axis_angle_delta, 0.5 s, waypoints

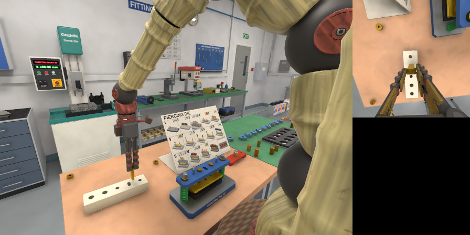R 521 224 138, 0 0 -100, -100 -4 0, 30. Base. Camera -44 337 496, 83 -47 -29, -49 -87 1

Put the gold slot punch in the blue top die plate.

position: -6.2 -17.4 5.5; rotation: 0.07 -0.05 1.00 3.8; gripper: 0.0
base: 0.0 0.0 0.0
